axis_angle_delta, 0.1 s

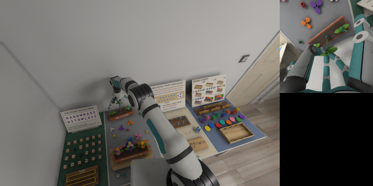R 687 333 195, 0 0 -100, 94 34 0, 12, tips 0 -14 146, 102 -33 138, 8 12 147, -8 12 146, -101 -33 138. Base. Camera 24 185 1009, 69 -4 -73, -5 -100 0

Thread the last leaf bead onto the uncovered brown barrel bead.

position: -0.3 0.2 -0.6; gripper: 0.0; thumb: 0.0 0.4 -0.2; index: 0.0 0.0 0.0; middle: -0.1 -0.5 -0.2; ring: 0.0 0.0 0.0; little: 0.0 0.0 0.1
base: 0.0 0.0 0.0
